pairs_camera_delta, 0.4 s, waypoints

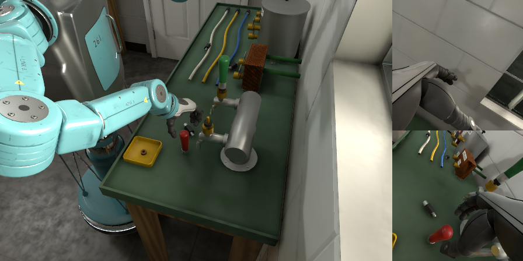R -37 -8 799, 2 68 74, 73 -51 45, 63, tips 15 11 124, 23 89 125, 6 88 126. L 63 -443 613, 33 88 -34, -94 28 -21, 96, tips 15 12 123, 21 -106 124, 4 -106 125. Base. Camera 704, -2 -68 -74

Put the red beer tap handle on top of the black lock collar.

R: position x=+1 y=+14 z=+16 grip=-21 thumb thumb_x=+0 thumb_y=+7 thumb_z=+0 index index_x=+0 index_y=-15 index_z=+0 middle middle_x=+0 middle_y=-12 middle_z=+0 | L: position x=+0 y=+0 z=+0
